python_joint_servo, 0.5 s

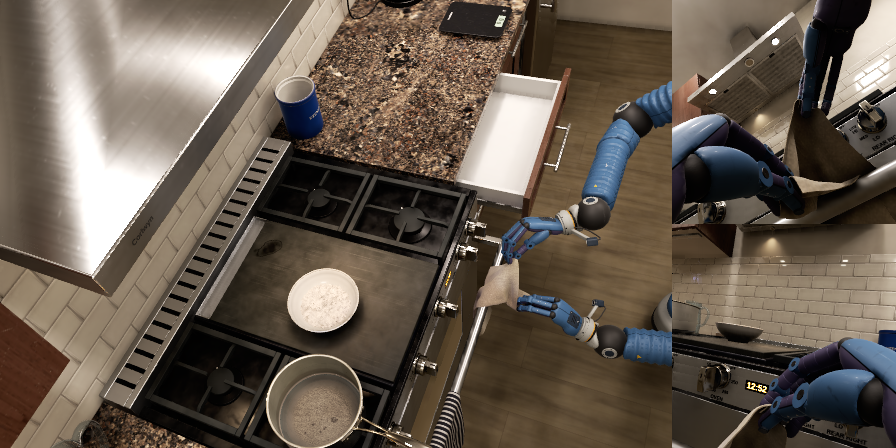R joints 34 31 -40 102 -27 -56 102, 881 -194 880, 79 22 -57, 58 -58 58, 0, tips 15 37 144, 24 51 142, 7 51 142, -11 45 137. L joints 39 11 -50 65 18 28 28, 884 -126 774, 60 -76 -25, -29 8 -95, 0, tips 8 -36 143, 16 -45 143, 5 -49 145, -11 -42 138. Torso joints 367. Camera 1418 565 2310, -9 -61 -79, -92 36 -17
right.servo_j([0.596, 0.533, -0.701, 1.777, -0.471, -0.977, 1.785])
right.gripper.move(0.000)
right.move_thumb(0.015, 0.037, 0.144)
right.move_index(0.024, 0.051, 0.142)
right.move_middle(0.007, 0.051, 0.142)
right.move_ring(-0.011, 0.045, 0.137)
left.servo_j([0.675, 0.199, -0.869, 1.142, 0.307, 0.495, 0.497])
left.gripper.move(0.000)
left.move_thumb(0.008, -0.036, 0.143)
left.move_index(0.016, -0.045, 0.143)
left.move_middle(0.005, -0.049, 0.145)
left.move_ring(-0.011, -0.042, 0.138)
torso.move(0.367)

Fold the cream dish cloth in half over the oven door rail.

right.servo_j([0.527, 0.516, -0.732, 1.818, -0.703, -0.936, 1.867])
right.move_thumb(0.017, 0.064, 0.139)
right.move_index(0.020, 0.037, 0.135)
right.move_middle(0.006, 0.042, 0.138)
left.servo_j([0.636, 0.240, -0.861, 1.220, 0.312, 0.476, 0.498])
left.move_thumb(0.017, -0.066, 0.138)
left.move_index(0.018, -0.028, 0.134)
left.move_middle(0.005, -0.036, 0.138)
left.move_ring(-0.011, -0.043, 0.138)
